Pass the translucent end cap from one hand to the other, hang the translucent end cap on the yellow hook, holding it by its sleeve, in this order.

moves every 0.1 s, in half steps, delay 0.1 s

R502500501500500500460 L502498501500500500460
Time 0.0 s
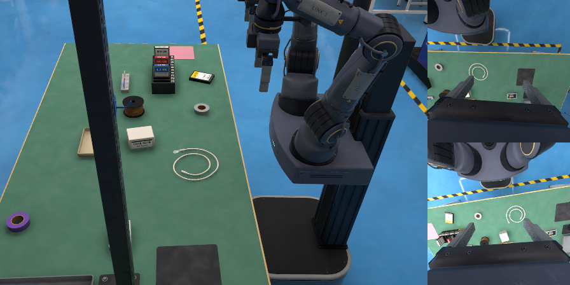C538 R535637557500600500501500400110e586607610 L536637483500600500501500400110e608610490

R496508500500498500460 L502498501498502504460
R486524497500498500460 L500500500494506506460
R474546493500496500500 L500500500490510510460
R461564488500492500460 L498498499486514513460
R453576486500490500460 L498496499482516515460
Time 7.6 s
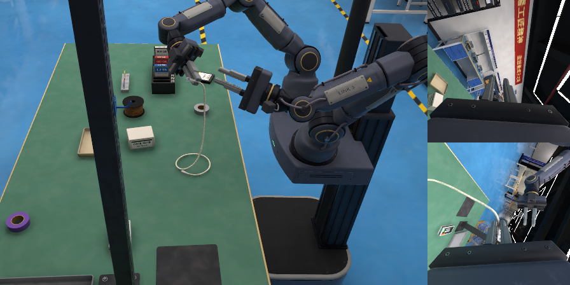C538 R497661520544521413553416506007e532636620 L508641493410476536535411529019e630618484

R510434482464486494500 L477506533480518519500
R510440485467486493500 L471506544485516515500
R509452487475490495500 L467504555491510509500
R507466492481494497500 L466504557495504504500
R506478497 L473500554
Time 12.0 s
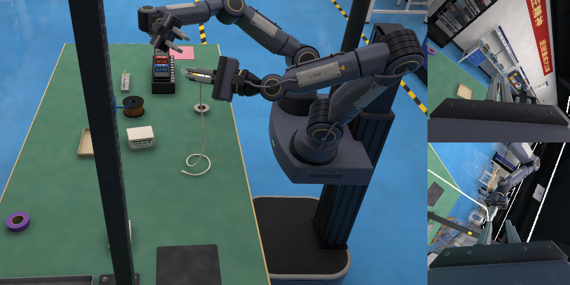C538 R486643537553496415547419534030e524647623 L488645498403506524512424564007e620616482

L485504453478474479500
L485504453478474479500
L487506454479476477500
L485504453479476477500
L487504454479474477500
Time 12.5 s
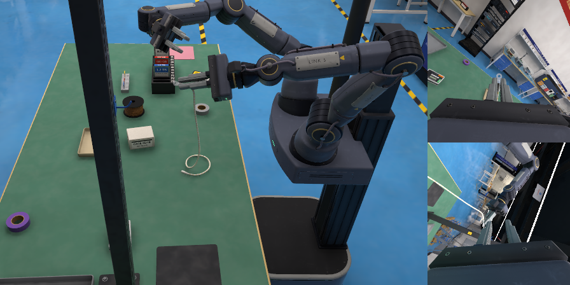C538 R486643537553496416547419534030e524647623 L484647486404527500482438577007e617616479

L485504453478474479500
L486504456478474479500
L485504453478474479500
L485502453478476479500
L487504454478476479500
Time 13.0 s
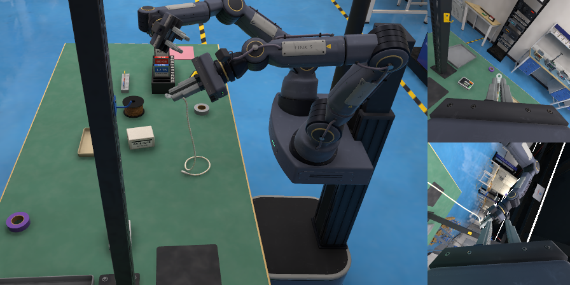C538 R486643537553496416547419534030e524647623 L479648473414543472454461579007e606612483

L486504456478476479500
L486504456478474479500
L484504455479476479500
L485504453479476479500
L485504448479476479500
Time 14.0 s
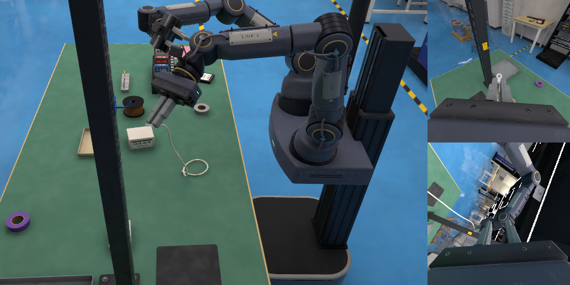C538 R486643537553496416547419534030e524647623 L470652446454549426419511558007e573612493

L477508426485482485500
L477508426486486488500
L477506426486488488500
L479506429488488489500
L482506442490488492500
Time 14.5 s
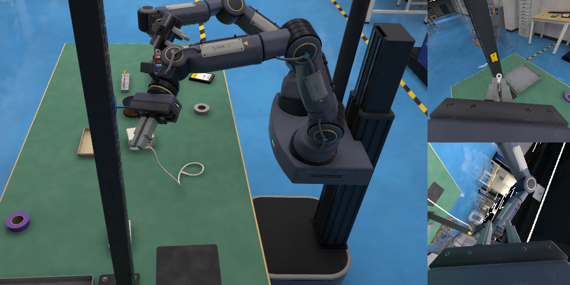C538 R486643537553496415547419534030e524647623 L463654427471544415415529544007e555620494

L487504457492492493500
L495500477495496497500
hold
hold
hold
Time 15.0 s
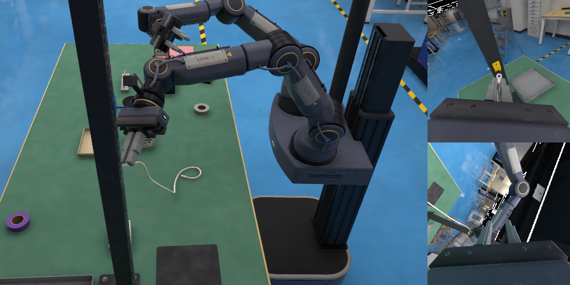C538 R486643537553496416547419534030e524647623 L461655419477541412414534538007e549624493

hold
hold
hold
hold
hold
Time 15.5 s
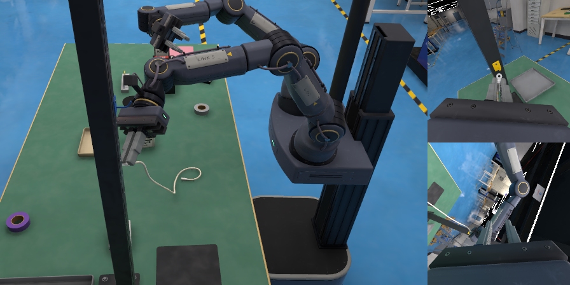C538 R486643537553496416547419534030e524647623 L461655419477541412414534538007e549624493

hold
hold
L502496501
L496494491
L490492481
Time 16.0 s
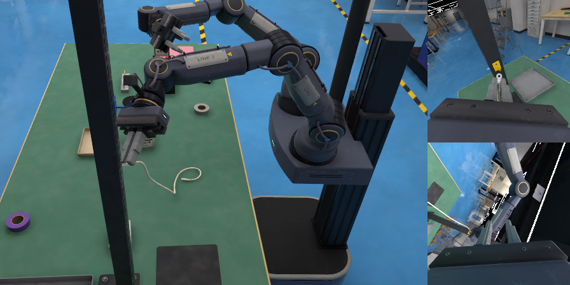C538 R486643537553496416547419534030e524647623 L460655419477541412414533538007e549625493

L487494477500502500500
L490498481
L497502489
L501504494
L503506495497500501500
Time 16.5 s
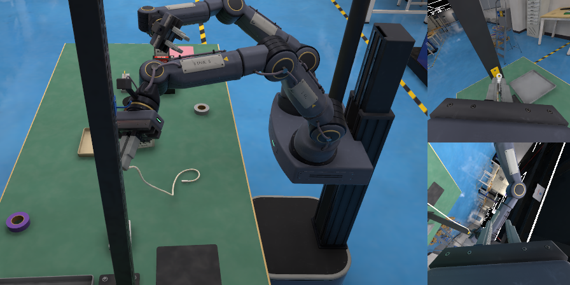C538 R486643537553496416547419534030e524647623 L458655414477541412414534539007e546627491

L503508495496500500500
L504508497490498501500
L503506499483496502500
L504506497475494504500
L502506496470492504500
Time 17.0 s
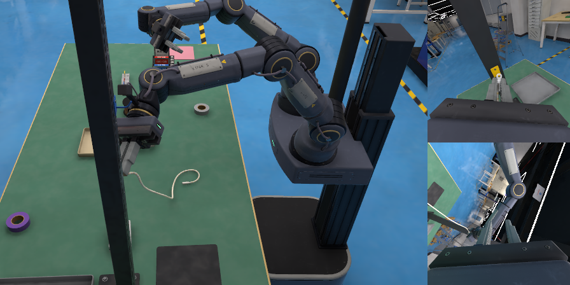C538 R486643537553496416547419534030e524647623 L458657413478533408413536534007e544628494

L502504496468492505500
L502504496468492505500
L503502495467494507500
L501502494467494507500
L501502494467494507500
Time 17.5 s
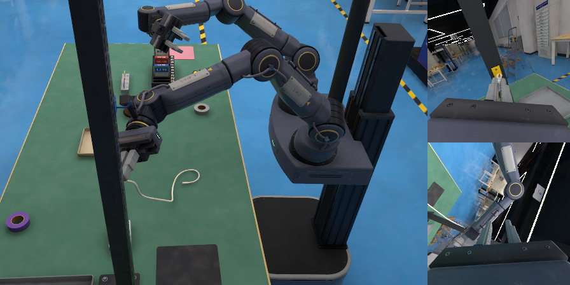C538 R486643537553496416547419534030e524647623 L458659411483505402410539518007e536634500

L503502495467494507500
L503502495467496507500
L503500495469496506500
L503500495477498505500
L502498496482500504500
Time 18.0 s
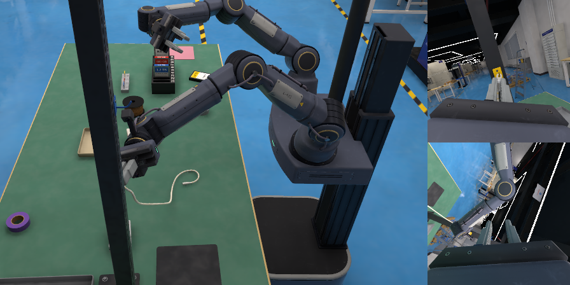C538 R486643537553496416547419534030e524647623 L457660409488476404407537503007e527644502

hold
hold
hold
hold
hold
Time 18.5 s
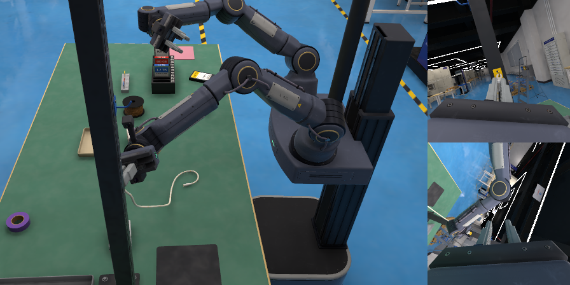C538 R486643537553496416547419534030e524647623 L457660409488471405407536501007e526646502

hold
L504498502500500500523
hold
hold
hold
hold
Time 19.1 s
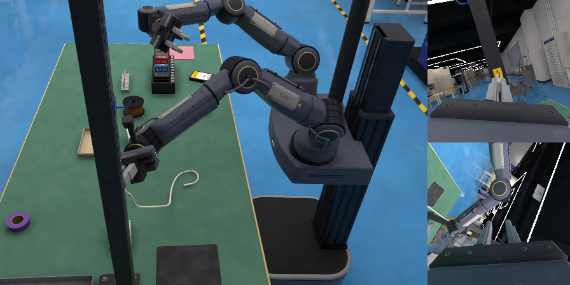C538 R486643537553496416547419534030e524647623 L457660409488471405407536501022e526646503

hold
hold
hold
L503500511
L505504523
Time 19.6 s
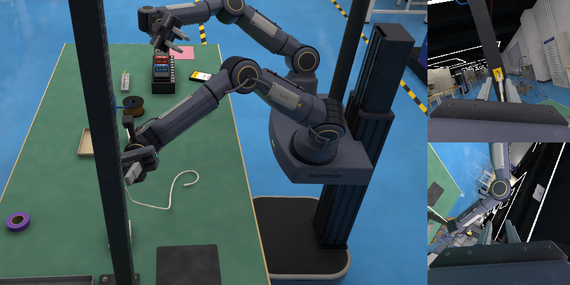C538 R486643537553496416547419534030e524647623 L458660409488471405407536501030e526646503

L506510542
L510516560
L512518570
L512518570
L510516560
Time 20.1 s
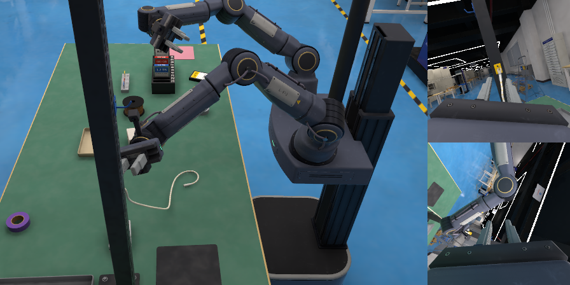C538 R486643537553496416547419534030e524647623 L459665424487471405407536501030e527643511

L507512545499498502500
L506506526
L504502514
hold
hold
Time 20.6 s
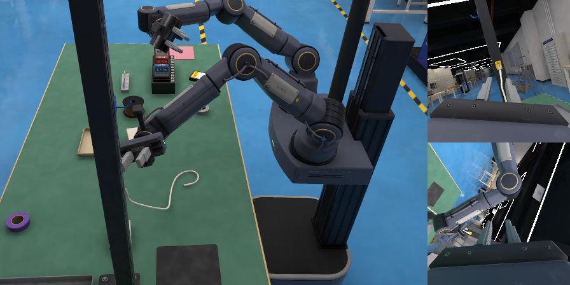C538 R486643537553496416547419534030e524647623 L460667430488470405406535500030e527643515

hold
hold
L503498499
hold
L503498499
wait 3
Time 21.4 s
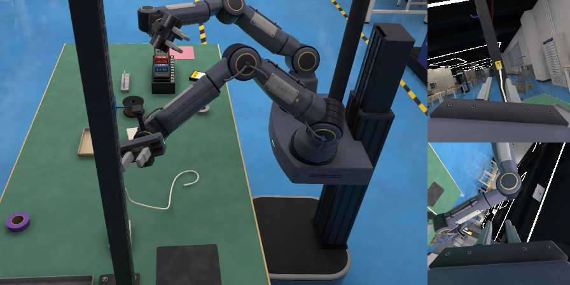C538 R486643537553496416547419534030e524647623 L460667430488470405406535500030e527643515

hold
hold
hold
hold
hold
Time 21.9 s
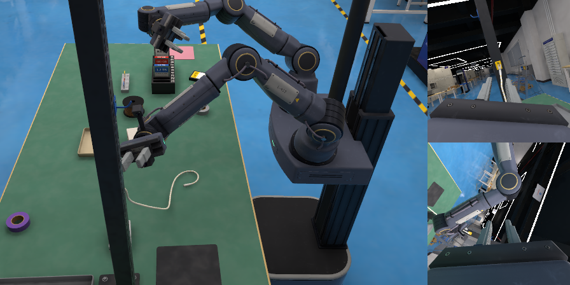C538 R486643537553496416547419534030e524647623 L460667430488470405406535500030e527643515

done
